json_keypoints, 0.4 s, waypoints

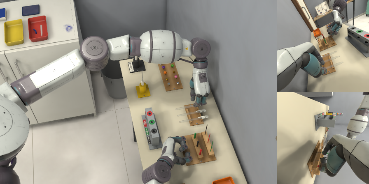R 812 -78 848, 85 -5 -52, 9 99 6, 4, tips 24 41 133, 27 76 135, 9 54 93. L 937 135 855, -12 0 -99, 4 100 0, 4, tips 22 -41 154, 24 -75 155, 9 -54 93. Base. Camera 416 -693 2241, 17 56 -81, 94 -34 -3
{"right": {"points": [709.2, -72.3, 909.9, 810.7, -90.1, 847.2, 812.9, -66.4, 848.5], "thumb": [24.2, 40.7, 133.0], "index": [26.7, 75.7, 135.4], "middle": [8.6, 54.3, 93.0]}, "left": {"points": [951.9, 134.7, 974.3, 937.6, 147.0, 855.2, 936.6, 123.2, 855.3], "thumb": [21.5, -40.6, 153.6], "index": [23.8, -75.4, 154.6], "middle": [8.8, -54.3, 93.0]}, "base": [0.0, 0.0, 0.000]}

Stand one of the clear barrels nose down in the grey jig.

{"right": {"points": [709.1, -72.6, 909.9, 810.6, -90.4, 847.2, 812.7, -66.6, 848.6], "thumb": [24.5, 40.8, 132.4], "index": [26.6, 76.0, 134.9], "middle": [8.6, 54.4, 93.3]}, "left": {"points": [952.1, 134.5, 945.8, 937.9, 146.8, 826.7, 936.9, 123.0, 826.8], "thumb": [21.6, -40.6, 153.2], "index": [23.7, -74.8, 154.6], "middle": [8.8, -54.4, 92.2]}, "base": [0.1, -0.1, 0.000]}
